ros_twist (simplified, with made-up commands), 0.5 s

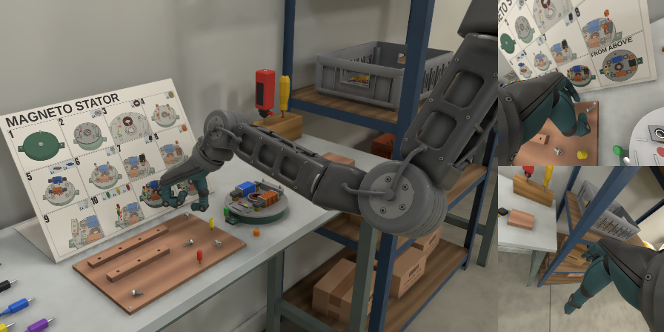R 385 -29 169, 0 0 -100, 100 1 0, 96, tips 15 -12 123, 21 106 124, 4 106 125, -13 107 122. L 380 671 30, -1 0 -100, -51 -86 0, 16, tips 17 -25 106, 17 -68 108, 7 -43 74, -10 -40 66. Base. Camera -501 780 529, 88 -25 -41, -27 -96 1

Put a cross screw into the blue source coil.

right_twist: {linear: {x: 0.000, y: 0.000, z: 0.000}, angular: {x: 0.00, y: 0.00, z: 0.00}}
right_gripper: {position: 0.096}
right_thumb: {thumb_x: 0.000, thumb_y: 0.000, thumb_z: 0.000}
right_index: {index_x: 0.000, index_y: 0.000, index_z: 0.000}
right_middle: {middle_x: 0.000, middle_y: 0.000, middle_z: 0.000}
right_ring: {ring_x: 0.000, ring_y: 0.000, ring_z: 0.000}
left_twist: {linear: {x: 0.003, y: -0.001, z: -0.013}, angular: {x: 0.00, y: 0.00, z: -0.01}}
left_gripper: {position: 0.016}
left_thumb: {thumb_x: 0.000, thumb_y: 0.000, thumb_z: 0.000}
left_index: {index_x: 0.000, index_y: 0.000, index_z: 0.000}
left_middle: {middle_x: 0.000, middle_y: 0.000, middle_z: 0.000}
left_ring: {ring_x: 0.000, ring_y: 0.000, ring_z: 0.000}
cmd_vel: {linear: {x: 0.000, y: 0.000}, angular: {z: 0.000}}
